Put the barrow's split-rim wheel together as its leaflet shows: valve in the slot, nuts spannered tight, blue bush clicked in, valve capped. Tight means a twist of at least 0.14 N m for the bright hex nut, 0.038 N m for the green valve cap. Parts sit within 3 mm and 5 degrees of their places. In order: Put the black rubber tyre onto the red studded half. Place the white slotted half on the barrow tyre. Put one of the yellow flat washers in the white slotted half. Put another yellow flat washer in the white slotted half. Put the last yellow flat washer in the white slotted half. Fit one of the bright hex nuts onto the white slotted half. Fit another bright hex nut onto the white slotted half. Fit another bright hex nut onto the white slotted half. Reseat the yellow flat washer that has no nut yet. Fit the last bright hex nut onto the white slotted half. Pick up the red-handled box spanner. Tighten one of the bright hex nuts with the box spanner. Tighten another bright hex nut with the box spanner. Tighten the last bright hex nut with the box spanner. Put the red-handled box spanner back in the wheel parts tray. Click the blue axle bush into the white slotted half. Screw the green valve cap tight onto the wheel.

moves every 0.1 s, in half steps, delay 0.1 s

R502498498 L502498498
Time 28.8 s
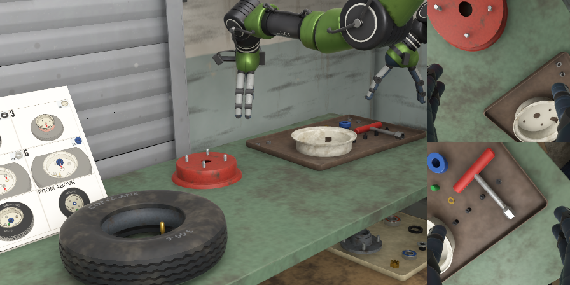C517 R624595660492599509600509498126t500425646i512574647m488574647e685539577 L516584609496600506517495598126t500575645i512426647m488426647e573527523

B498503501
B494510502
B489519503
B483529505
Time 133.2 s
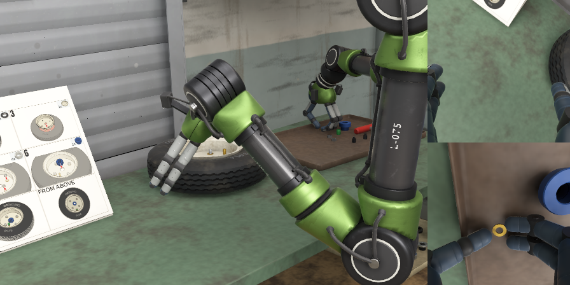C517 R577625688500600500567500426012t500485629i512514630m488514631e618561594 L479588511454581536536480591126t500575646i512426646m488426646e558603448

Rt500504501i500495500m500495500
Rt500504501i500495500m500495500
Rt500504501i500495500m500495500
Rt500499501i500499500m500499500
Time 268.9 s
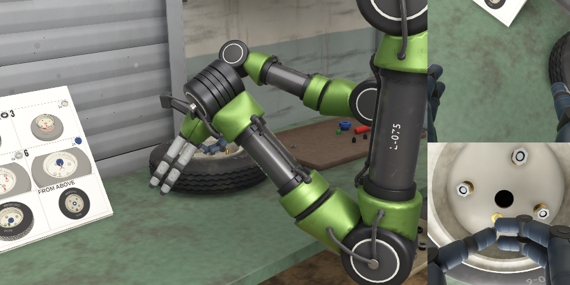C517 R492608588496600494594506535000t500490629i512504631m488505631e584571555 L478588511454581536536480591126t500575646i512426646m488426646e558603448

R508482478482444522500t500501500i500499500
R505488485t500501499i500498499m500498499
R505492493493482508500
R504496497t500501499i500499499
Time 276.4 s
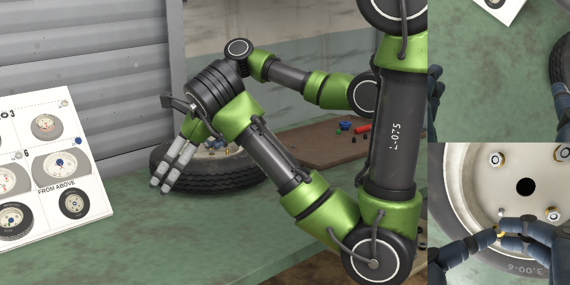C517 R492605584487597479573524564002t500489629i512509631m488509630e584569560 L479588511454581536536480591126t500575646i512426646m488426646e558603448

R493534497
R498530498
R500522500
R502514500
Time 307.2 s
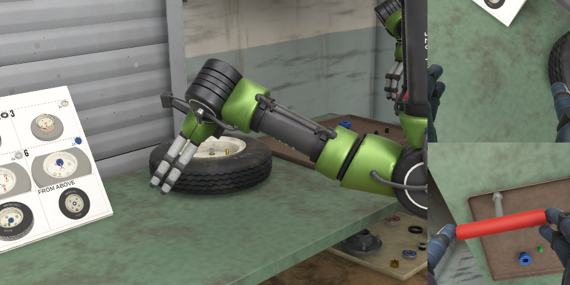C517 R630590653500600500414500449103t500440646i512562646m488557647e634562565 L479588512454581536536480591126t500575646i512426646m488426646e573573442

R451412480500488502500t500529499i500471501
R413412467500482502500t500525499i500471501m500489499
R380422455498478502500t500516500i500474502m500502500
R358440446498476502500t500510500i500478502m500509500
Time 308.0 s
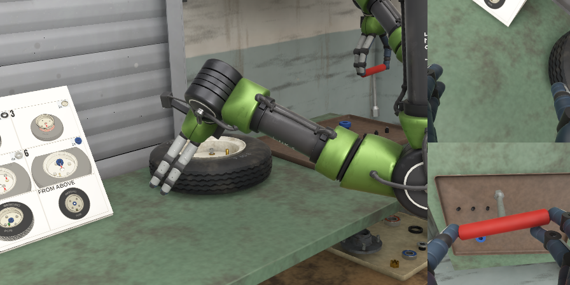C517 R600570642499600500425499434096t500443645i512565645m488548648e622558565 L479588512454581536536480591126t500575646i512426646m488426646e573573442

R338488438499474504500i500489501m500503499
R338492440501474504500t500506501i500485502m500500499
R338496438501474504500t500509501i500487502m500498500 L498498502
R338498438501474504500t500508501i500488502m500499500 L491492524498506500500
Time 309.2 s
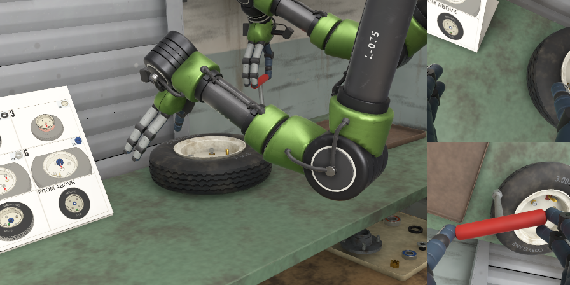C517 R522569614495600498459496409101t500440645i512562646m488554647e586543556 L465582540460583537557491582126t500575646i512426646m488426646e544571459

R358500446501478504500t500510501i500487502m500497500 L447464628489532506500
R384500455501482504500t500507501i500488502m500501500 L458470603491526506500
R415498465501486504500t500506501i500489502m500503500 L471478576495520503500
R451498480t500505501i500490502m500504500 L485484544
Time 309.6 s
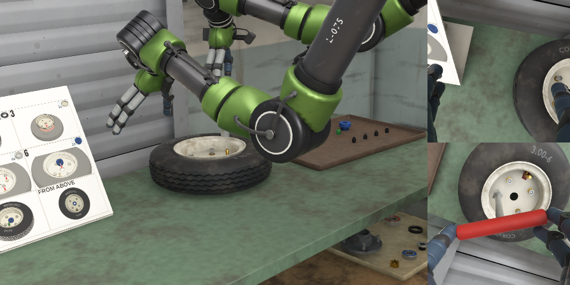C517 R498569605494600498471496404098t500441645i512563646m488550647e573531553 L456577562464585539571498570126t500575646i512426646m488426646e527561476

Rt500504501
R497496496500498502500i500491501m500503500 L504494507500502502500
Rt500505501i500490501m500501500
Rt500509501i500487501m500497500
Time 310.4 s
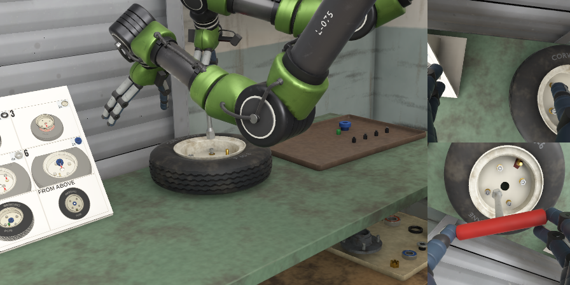C517 R491569603493600498475496403097t500441645i512563646m488549647e570526552 L454575567465585539575500567126t500575646i512426646m488426646e523557480

R507498503t500506501i500489502m500503500
Rt500505501m500504500
Rt500504501i500490501m500504500
Ri500491501m500503500
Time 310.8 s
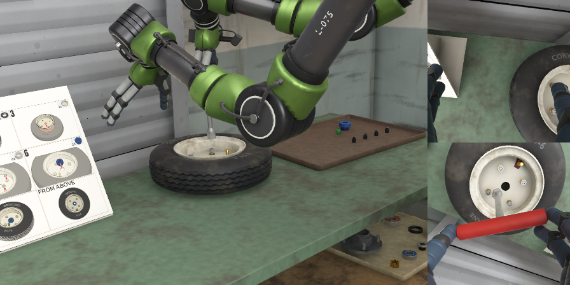C517 R492569603493600498475496403099t500441645i512563646m488551647e570526553 L454575567465585540575500567126t500575646i512426646m488426646e523557480

Rt500504501
Rt500507501i500488502m500499500
R505502503500496502500t500511501i500486502m500496500
R509514512501490506500t500513501i500485502m500495500
R513524524502486510500t500512501
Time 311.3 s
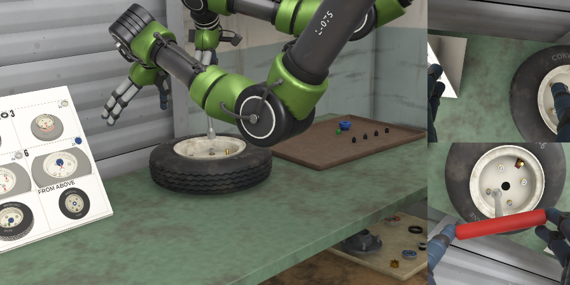C517 R491570603492600498476496403099t500441645i512562646m488551647e570526553 L454575567465585539575500567126t500575646i512426646m488426646e523557480

R516532529502482512500t500509501i500487502m500499500
R516530527502484510500t500506501i500489502m500502500
R512530516t500505501m500504500
R508526507t500504501i500490501m500504500
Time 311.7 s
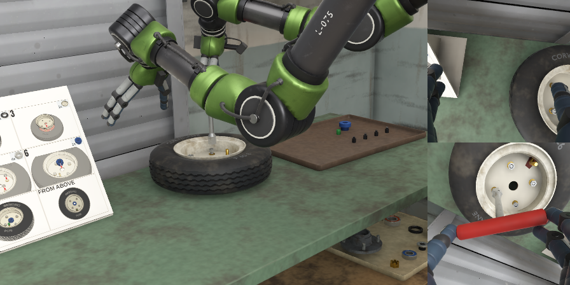C517 R493575608487599498485496401098t500441645i512563646m488550647e574532554 L454575567465585539575500567126t500575646i512426646m488426646e523557480

R504520501i500491501m500504500
R502516500500500502500i500491501m500502500
R504512499t500508501i500488502m500499500
R504510499t500512501i500485502m500495500
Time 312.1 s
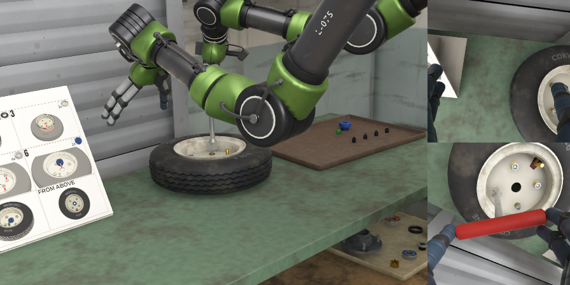C517 R493578608486599498486496401101t500440645i512562646m488554647e576533554 L454575567465585539575500567126t500575646i512426646m488426646e523557480

Rt500513501i500484502m500494500
Rt500512501i500486502m500496500
Rt500508501i500487502m500501500
Rt500506501i500488502m500503500
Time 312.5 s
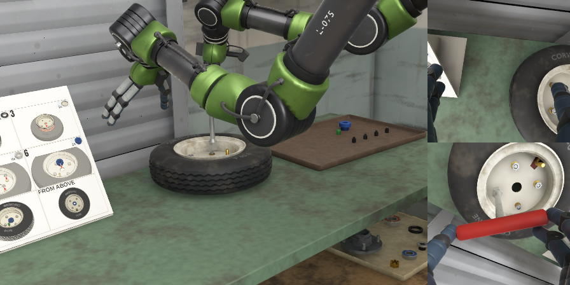C517 R493579608486599498486496401097t500442645i512563645m488549647e576534554 L454575567464585540575500567126t500575646i512426646m488426646e523557480

Rt500505501i500489502m500504500
R504500497t500504501i500490502m500504500
R504480497t500504501i500491502
R504462497500502500500t500504501m500503500
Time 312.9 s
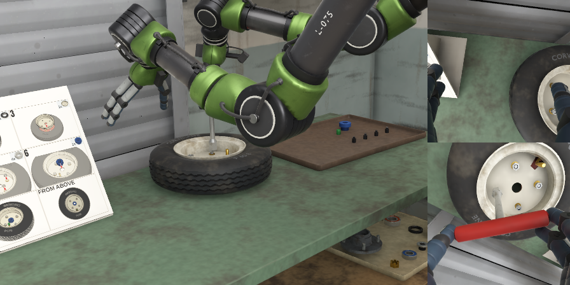C517 R493579608486599498486496401100t500441645i512563646m488553647e576534554 L454575567465585539575500567126t500575646i512426646m488426646e523557481

R501456494500512500500t500506501i500489502m500500499
R497460486500522500500t500510501i500486502m500497500
R496470480500530500500t500514501i500483501m500493500
R494474479500536500500t500515501
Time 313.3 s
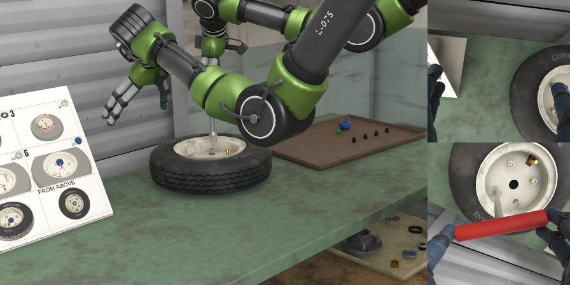C517 R493574607486599499479496402100t500440645i512562646m488552647e575532554 L454575567465585539575500567126t500575646i512426646m488426646e523557480

R494476479500536500500t500511501i500486501m500497500
R494476479500536500500t500508501i500487502m500502500
R499482484500526500500t500506501i500488502m500504500
Rt500505501i500489502m500505500
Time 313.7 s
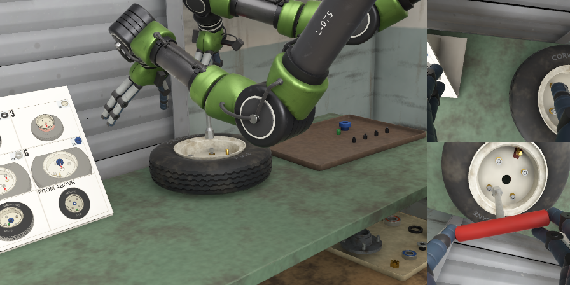C517 R491570604486599502460496408097t500442645i512563645m488549647e571528552 L454575567465585539575500567126t500575646i512426646m488426646e523557480

R503494495t500504501i500490502
Rt500504501m500503500
Rt500504501i500491502
Rt500506501i500489502m500500499
R505504505500486502500t500510501i500486502m500496500
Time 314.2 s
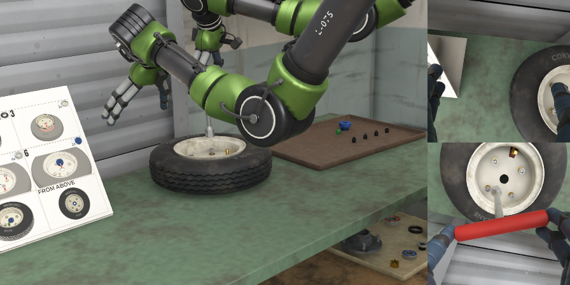C517 R491569603486599502456496410101t500440645i512562646m488553647e570527552 L454575567465585539575500567126t500575646i512426646m488426646e523557480

R509516514501460504500t500514501i500483502m500494500
R513528524501436506500t500513501i500485502
R517534531502422508500t500510501i500487501m500499500
R516536527502430508500t500507501i500488501m500502500
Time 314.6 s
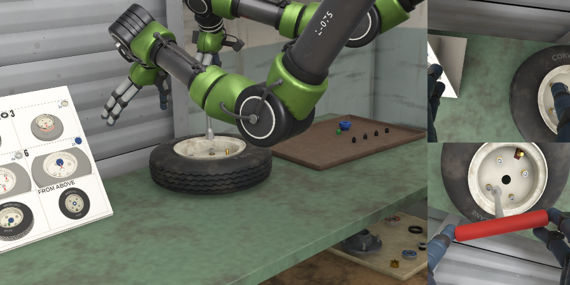C517 R491572605485599500472495404097t500441645i512563646m488549647e573531552 L454575567465585540575500567126t500575646i512426646m488426646e523557480

R512532518501454506500t500505501i500489501m500504500
R508526509i500490502m500504500
R504520501t500504501m500504500
R504516499i500491502
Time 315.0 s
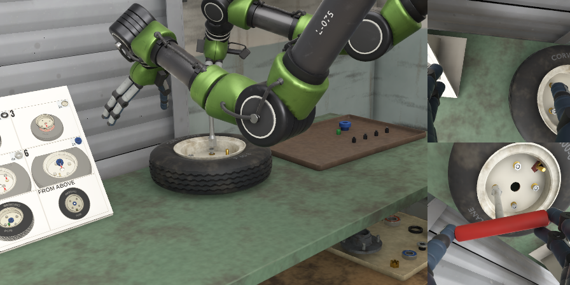C517 R493577608483598495502495400099t500441645i512563645m488552647e579537554 L454575567465585539575500567126t500575646i512426646m488426646e523557480

R504512499
R504510499t500508501i500488502m500498500
Rt500512501i500485502m500495500
Rt500514501i500483502m500493500
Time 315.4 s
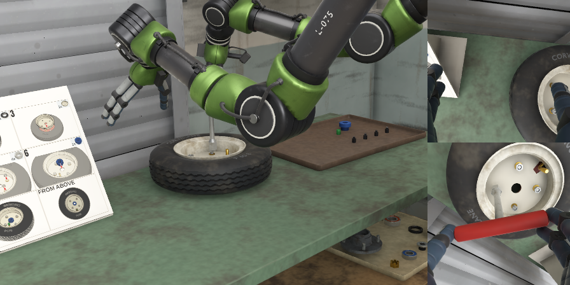C517 R493579608482598495503496400101t500440645i512562646m488554647e580538554 L454575567465585540575500567126t500575646i512426646m488426646e523557480

Rt500512501i500485502m500495500
Rt500509501i500487502m500500501
Rt500506501i500488502m500503500
Rt500504501i500490502m500505500
R504496499i500491501m500504499
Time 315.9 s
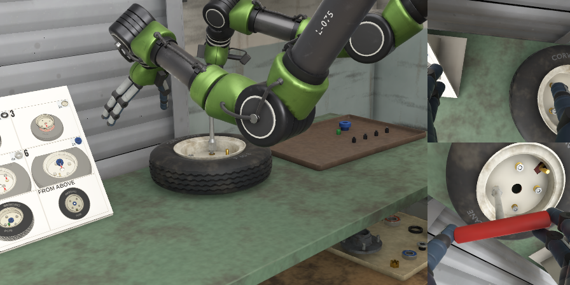C517 R493580608482598495503496400097t500442645i512562646m488549648e580538554 L454575567465585539575500567126t500575646i512426646m488426646e523557480

R502490500500498500500t500503500m500504499
R500490500500480500500t500503501i500492501
R498492500500468500500i500493501
R502494500500486500500m500501500
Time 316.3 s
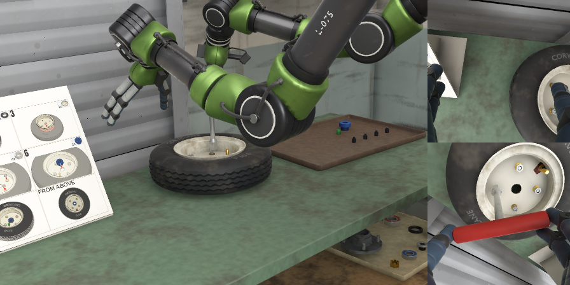C517 R493580608483598495505495400101t500440645i512562646m488554647e580538554 L454575567465585539575500567126t500575646i512426646m488426646e523557480

R504496497500516502500t500507501i500490501m500499500
R505496497500544502500t500511501i500488502m500496501
R505498497500550502500t500514501i500485502m500494501
R506498499500524500500t500513501i500486502
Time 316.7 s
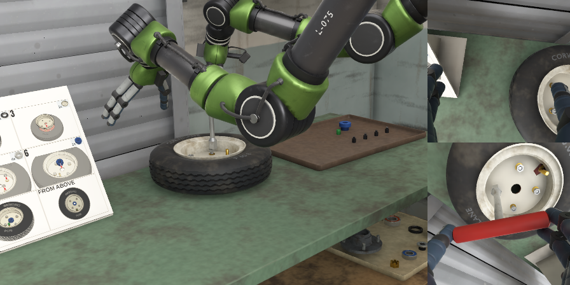C517 R493579608482598495504495400101t500440645i512562646m488554647e580538554 L454575567465585539575500567126t500575646i512426646m488426646e523557480

R506498499500486500500t500509501i500487502m500498500
R504496499500458498500t500507501i500488502m500501500
R504498501500450500500t500505501i500489502m500503500
R505496503500478500500t500504501i500490502m500504500
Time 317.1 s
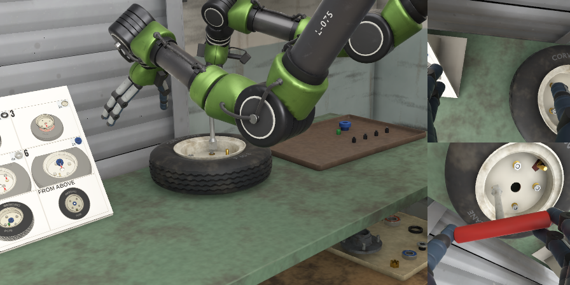C517 R493579608482598495501495400098t500441645i512563646m488549647e580538554 L454575567465585539575500567126t500575646i512426646m488426646e523557480

R505498503500514500500i500491501
R504498501500542500500i500491501
R502498500500550500500t500508501i500487502m500499500
R500498500500522502500t500512501i500484502m500496500
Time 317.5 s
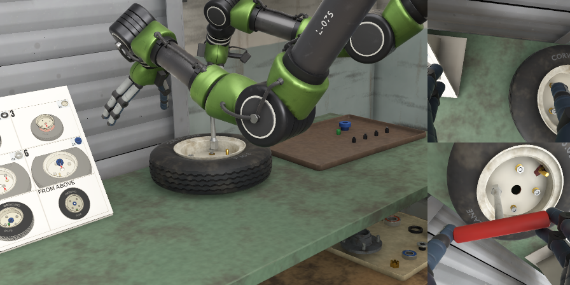C517 R493579609483598494504495400100t500440645i512563646m488553647e580538554 L454575567464585539575500567126t500575646i512426646m488426646e523557480

R500496500500490502500t500513501m500495500
R502498498500476500500t500512501i500486502
Rt500509501i500487502m500500499
R504500497t500506501i500488502m500503500
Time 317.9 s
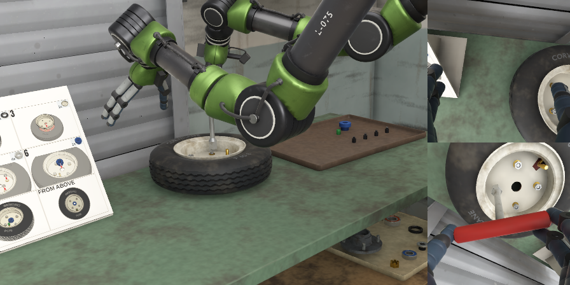C517 R493579609482598495499495400097t500441645i512563646m488549647e579537554 L454575567465585540575500567126t500575646i512426646m488426646e523557480

R504504497t500505501i500489502m500504500
R504506499t500504501i500490501m500504500
Ri500491501m500503500
Ri500490501
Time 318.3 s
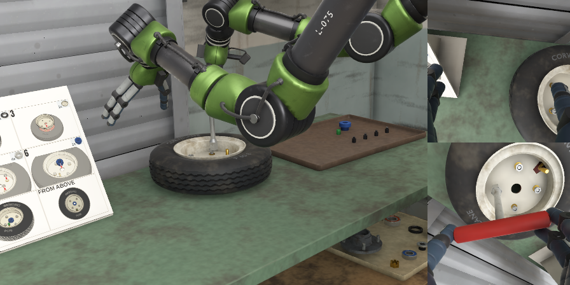C517 R493580608482598495503495400100t500441645i512563646m488552647e579538554 L454575567465585539575500567126t500575646i512426646m488426646e523557480

Rt500507501i500488502m500499500
Rt500509501i500486502m500497500
Rt500510501i500485502m500496500
R504490499i500487502m500498500
R504472497t500507501i500488502m500501500
R501460496500508500500t500506501i500489502
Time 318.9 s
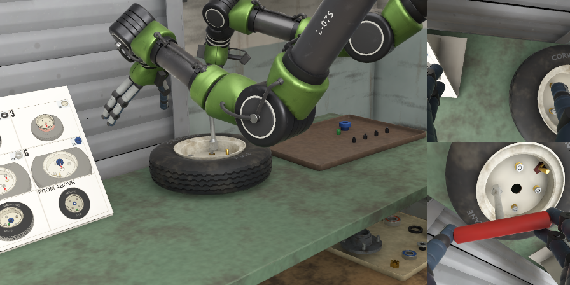C517 R493580608483598495503495400098t500441645i512563646m488550647e580538554 L454575567465585539575500567126t500575646i512426646m488426646e523557480

R498460492500522500500t500505501i500490502m500503500
R497468486500534500500t500504501i500491502
R496476482500542500500m500503500
R496480482502546500500t500506501i500488502m500500499
